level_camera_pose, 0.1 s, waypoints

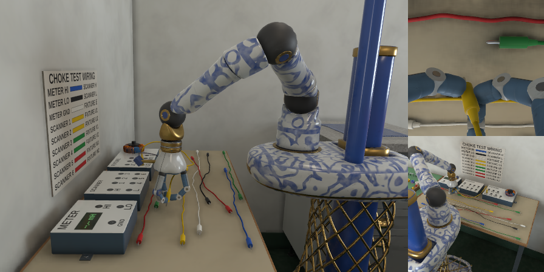R -91 375 834, -3 100 -4, 47 5 88, 6, tips 0 -19 131, 5 3 129, -6 4 130. Base. Camera 1210, 1 21 98, 100 -3 0
R477594459497600496547505588006t500500500i500500500m500500500 B500500500

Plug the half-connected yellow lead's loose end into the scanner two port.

R478590459497600496547505588002t500512492i486491487m514491487
